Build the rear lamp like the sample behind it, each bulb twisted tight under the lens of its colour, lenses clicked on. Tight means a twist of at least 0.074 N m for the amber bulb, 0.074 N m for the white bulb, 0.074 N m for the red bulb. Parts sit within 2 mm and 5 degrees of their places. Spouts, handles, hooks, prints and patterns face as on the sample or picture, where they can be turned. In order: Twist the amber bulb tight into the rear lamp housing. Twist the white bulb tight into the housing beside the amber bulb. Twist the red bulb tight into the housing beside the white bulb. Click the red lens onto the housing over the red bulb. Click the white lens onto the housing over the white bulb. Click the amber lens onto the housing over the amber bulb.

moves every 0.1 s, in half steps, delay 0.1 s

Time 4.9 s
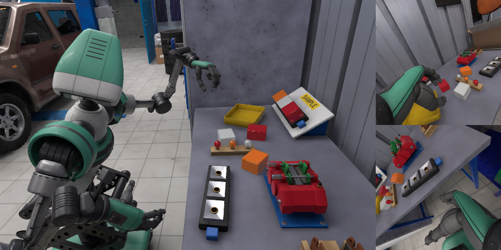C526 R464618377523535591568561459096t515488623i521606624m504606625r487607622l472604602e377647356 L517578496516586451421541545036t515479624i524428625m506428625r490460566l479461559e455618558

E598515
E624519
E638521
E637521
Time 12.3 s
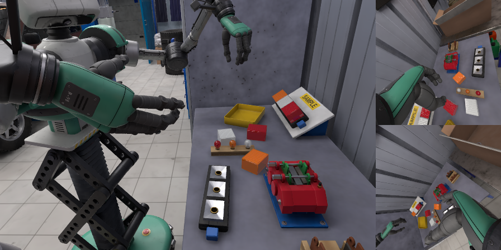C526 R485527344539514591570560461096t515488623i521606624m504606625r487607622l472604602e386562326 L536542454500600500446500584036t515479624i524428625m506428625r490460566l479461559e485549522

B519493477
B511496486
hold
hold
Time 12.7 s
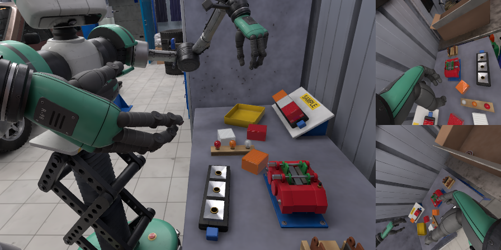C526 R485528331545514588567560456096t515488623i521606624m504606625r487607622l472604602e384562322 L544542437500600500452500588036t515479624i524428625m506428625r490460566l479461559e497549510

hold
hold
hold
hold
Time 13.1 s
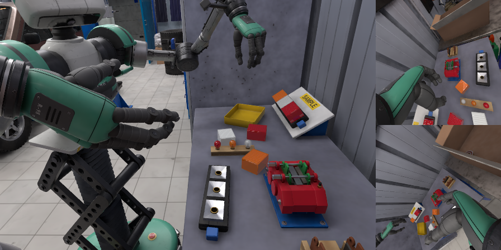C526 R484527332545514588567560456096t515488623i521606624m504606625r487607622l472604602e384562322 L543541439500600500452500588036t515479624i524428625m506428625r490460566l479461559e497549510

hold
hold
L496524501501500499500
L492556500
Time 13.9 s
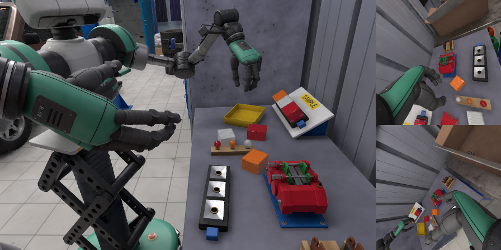C526 R484527332545514588567560456096t515488623i521606624m504606625r487607622l472604602e384562322 L541563438501600503452498588036t515479624i524428625m506428625r490460566l479461559e493559515

L472624514499504501500
L472618517496504501500
R500500500 L479588516496504501500
L488556511
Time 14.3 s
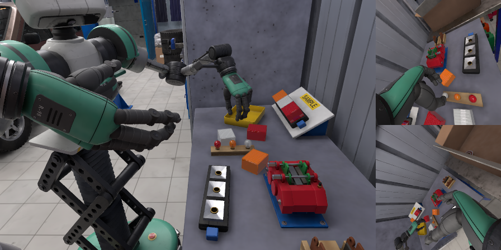C526 R484527332545514588567560456096t515488623i521606624m504606625r487607622l472604602e384562322 L536586441501600502454499589036t515479624i524428625m506428625r490460566l479461559e483570526

L491554505499502501500
L493566504499502501500
L496560501
L499544501
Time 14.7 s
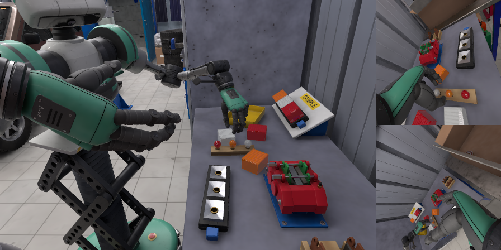C526 R484527332545514588567560456096t515488623i521606624m504606625r487607622l472604602e384562322 L534601442500600500456500590036t515479624i524428625m506428625r490460566l479461559e477574530

L500522500
hold
hold
hold
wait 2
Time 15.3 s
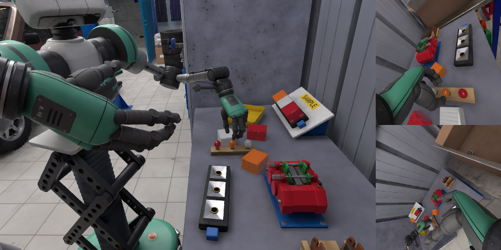C526 R484527332545514588567560456096t515488623i521606624m504606625r487607622l472604602e384562322 L534605442500600500456500590036t515479624i524428625m506428625r490460566l479461559e475576530

hold
L500498500
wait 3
L501510501
L504520502
L504532502
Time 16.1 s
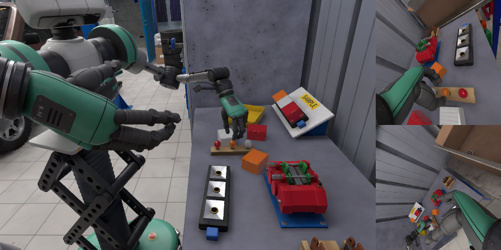C526 R484527332545514588567560456096t515488623i521606624m504606625r487607622l472604602e384562322 L534606442500600500456500590036t515479624i524428625m506428625r490460566l479461559e475576530

L504536502t500497500i500502500m500503500
L503534503t500495500i500504500m500505500
L501526501i500504500
L500514500t500496500i500504500m500505500
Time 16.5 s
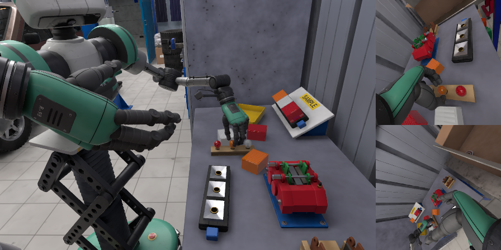C526 R484527332545514588567560456096t515488623i521606624m504606625r487607622l472604602e384562322 L535614443500600500455500590030t515476624i524430625m506431625r490460566l479461559e474578530

Lt500497500i500504500m500505500
Lt500497500i500504500m500505500
Lt500497500i500504500m500505500
Lt500501500i500504500m501500500
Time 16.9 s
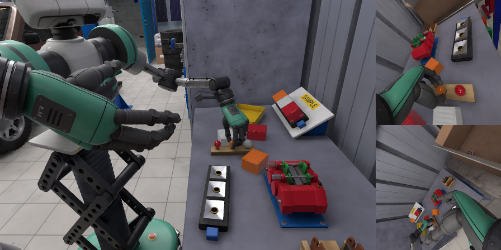C526 R484527332545514588567560456096t515488623i521606624m504606625r487607622l472604602e384562322 L535615443500600500455500590022t515473624i524435625m506436626r490460566l479461559e474578529

Li500505500m500499500
Lt500499500i500501500m500502499
Lt501488497i499503499m499507498r500500499l500500499
L500496500t501482496i499505498m500509497r500500497l501500497
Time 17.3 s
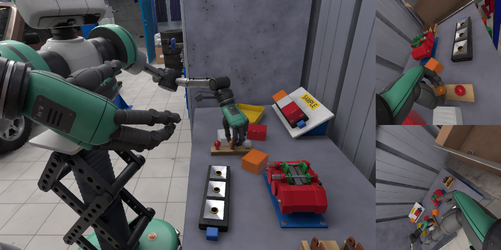C526 R484527332545514588567560456096t515488623i521606624m504606625r487607622l472604602e384562322 L535615443500600500455500590022t515474624i524438626m506437625r490460566l479461559e474578529

L500484500t501485496i499505498m500506498
L500468500t501485496i499507498m500507497r500500497l501499497
L501444499t501483495i499508497m499509496r500500497l501499497
L497430494501496501500t501482495
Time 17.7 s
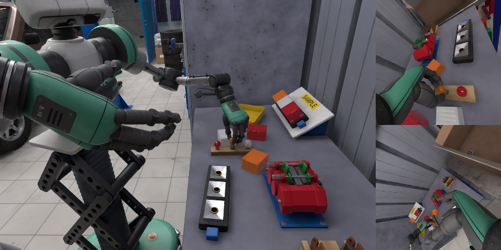C526 R484527332545514588567560456096t515488623i521606624m504606625r487607622l472604602e384562322 L535612443500600500455500590018t516471624i524437625m507438625r490460563l479461556e474578530

L487442471501480501500t501482494r500500497l500500498
L476464446500462500500t501481494i498508497m500509496r500499497l500500498
L468482432500450500500t501480493i498509497m500510496l500500498
L464492425500446500500t501478492i498511496m500511495r500499498l500499498
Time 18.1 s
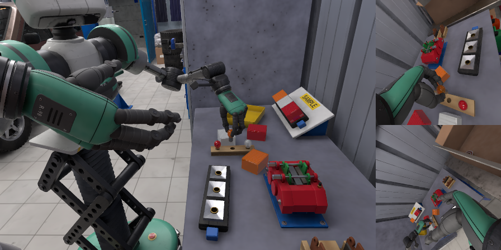C526 R484527332545514588567560456096t515488623i521606624m504606625r487607622l472604602e384562322 L531600435500600500439499579018t516470624i524437625m506438625r490460559l479460553e478577526

L463496423499444499500t501476491i498512496m500512494r500499498
L463498423499444499500
L464498425500444500500t501477492r499499499l500499499
L465500426500446500500e508512396
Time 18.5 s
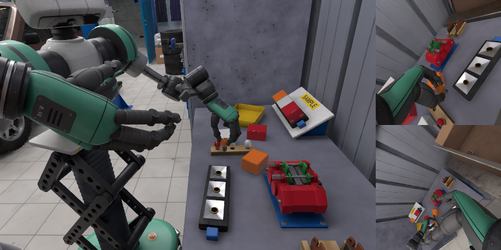C526 R484527332545514588567560456096t515488623i521606624m504606625r487607622l472604602e384562322 L524600419499600500413499548017t516470624i523437625m507438625r490459557l479459552e480583509

L469506433500452497500e501506409
L474516448500460497500m499512495r500499499
L483528469500476500500
L492536488
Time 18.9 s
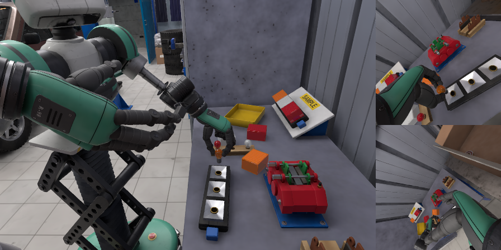C526 R484527332545514588567560456096t515488623i521606624m504606625r487607622l472604602e384562322 L518602406500600500402500517017t516470624i523437625m506438625r490458556l478459551e480585490

L499524499500498500500
hold
L500502500
hold
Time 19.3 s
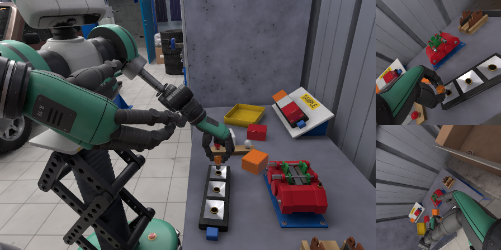C526 R484527332545514588567560456096t515488623i521606624m504606625r487607622l472604602e384562322 L517606406500600500401500515017t516470624i523437625m506438625r490457556l478459551e478587488

hold
L499510501
L499520501
L499524501
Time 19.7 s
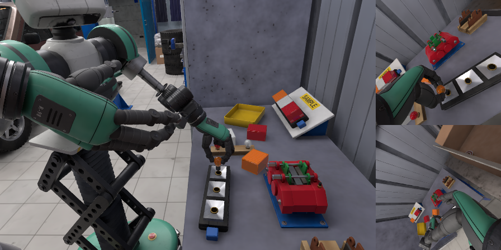C526 R484527332545514588567560456096t515488623i521606624m504606625r487607622l472604602e384562322 L517608406500600500401500515017t516470624i523437625m506438625r490457556l478459551e478587489

L500520500
L500518500499500499500
L497518500
L497512500
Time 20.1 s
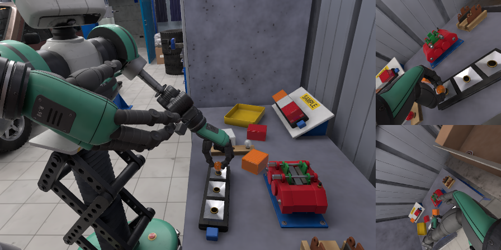C526 R484527332545514588567560456096t515488623i521606624m504606625r487607622l472604602e384562322 L517612406500600500401500515017t516470624i523437625m506438625r490457556l478459551e477588490

Lt500477492
hold
hold
L500502500500524500500
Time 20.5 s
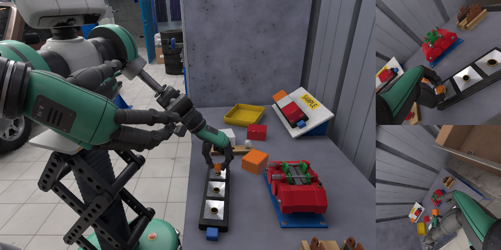C526 R484527332545514588567560456096t515488623i521606624m504606625r487607622l472604602e384562322 L517613406500600500401500515017t515470624i523437625m506438625r490457556l478459551e476589490

L500502500501550501500
L500504503501576501500
L500506503500594500500e522472572
L498508504500604500500
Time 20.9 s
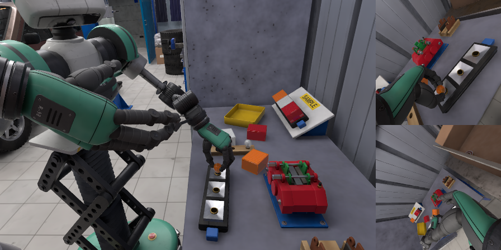C526 R484527332545514588567560456096t515488623i521606624m504606625r487607622l472604602e384562322 L517613405500600500416500554017t515470624i523438625m506438625r490457556l478459551e478587497

L500512506501608501500
L500514506501606501500
L501516507500600503500
L501518507500586503500
